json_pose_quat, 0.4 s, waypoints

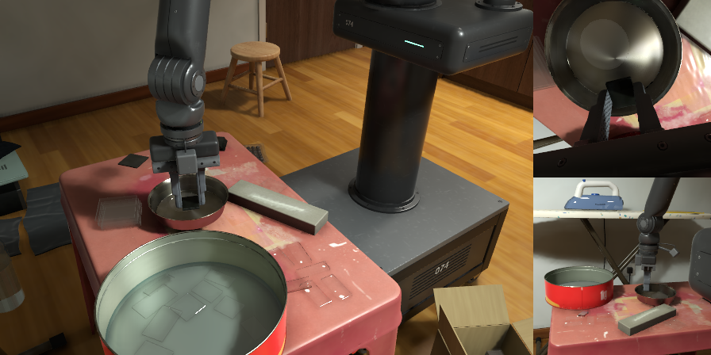R 606 63 559, 0 0 -100, -93 36 0, 29. Camera 878 706 1044, -47 -69 -54, -83 56 0
{"arm": {"position": [0.606, 0.063, 0.559], "rotation": [0.003, -0.564, 0.826, 0.000], "gripper": 0.029}}

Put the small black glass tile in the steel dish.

{"arm": {"position": [0.606, 0.063, 0.531], "gripper": 0.024}}
